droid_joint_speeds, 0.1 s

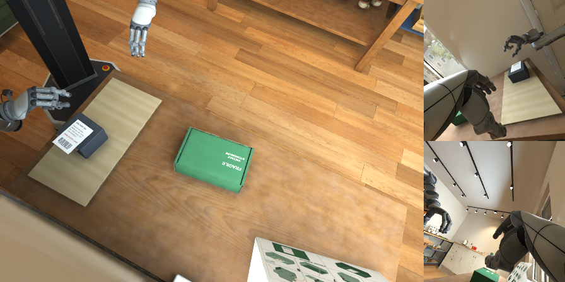R joints 17 30 -19 84 -36 45 84, 633 -144 212, 37 85 -37, 29 28 92, 27, tips 14 21 134, 16 81 135, 7 47 80, -11 43 71. L joints 84 77 -118 118 -53 -13 140, 547 174 192, 23 -25 -94, -65 68 -34, 81, tips 11 -2 134, 25 -99 135, 6 -100 135, -11 -100 132. Torso joints 752. Base. Camera 1296 -163 989, -31 35 -88, 62 78 9

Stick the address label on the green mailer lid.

[-0.14, 0.01, 0.12, -0.08, 0.06, 0.09, -0.14, 0.74, 0.000, 0.018, -0.001, 0.004, -0.012, -0.005, 0.000, 0.000, 0.000, 0.000, 0.000, 0.000, 0.03, 0.00, -0.03, 0.02, 0.02, -0.02, -0.01, 0.21, 0.000, 0.000, 0.000, 0.000, 0.000, 0.000, 0.000, 0.000, 0.000, 0.000, 0.000, 0.000, -0.001, 0.000, 0.000, 0.00]
